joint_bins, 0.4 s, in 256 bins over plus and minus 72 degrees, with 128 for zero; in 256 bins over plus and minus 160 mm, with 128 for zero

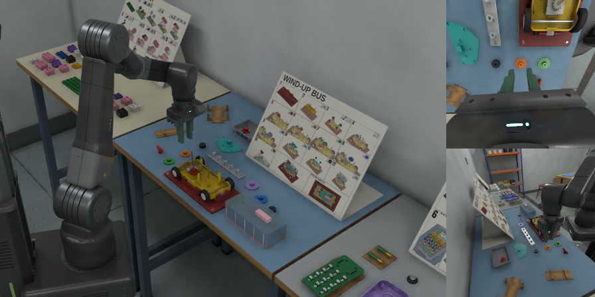R joints -52 30 89 0 61 -69, 395 324 870, 0 0 -100, -86 -51 0, 26. Torso joints 337. Base. Camera 130 -1336 1980, 19 80 -57, 97 -23 0

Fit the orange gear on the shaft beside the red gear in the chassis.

128 131 130 128 124 128 59 128 128 128 128
